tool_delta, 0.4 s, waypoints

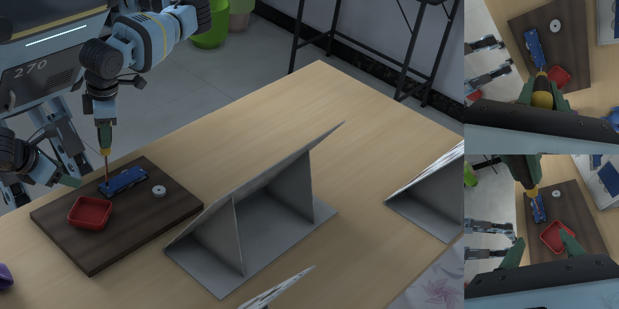R -296 969 1091, 50 71 49, 70 0 -71, 70. L -218 919 1169, -1 100 0, 23 0 -97, 29. Base. Camera 1895, 5 63 78, 100 -8 0

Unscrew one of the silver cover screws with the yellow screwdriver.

R500500500 L500501496499500596471 B500500500
